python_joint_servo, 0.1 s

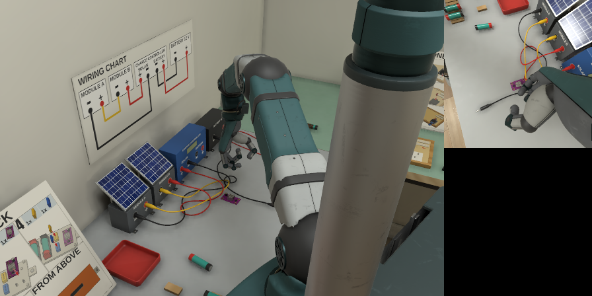R joints 34 60 60 76 -81, 501 -333 119, -60 -32 -74, 40 68 -61, 14, tips 17 27 107, 17 67 107, 6 43 74. Torso joints 686. Base. Camera -156 405 811, 60 -58 -54, -70 -72 0
arm.servo_j([0.591, 1.054, 1.047, 1.331, -1.414])
arm.gripper.move(0.014)
arm.move_thumb(0.017, 0.027, 0.107)
arm.move_index(0.017, 0.067, 0.107)
arm.move_middle(0.006, 0.043, 0.074)
torso.move(0.686)
base.move(0.000, 0.000, 0.000)

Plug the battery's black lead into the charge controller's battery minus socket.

arm.servo_j([0.616, 1.052, 1.084, 1.422, -1.799])
arm.move_thumb(0.017, 0.026, 0.107)
arm.move_index(0.017, 0.068, 0.108)
arm.move_middle(0.006, 0.044, 0.074)
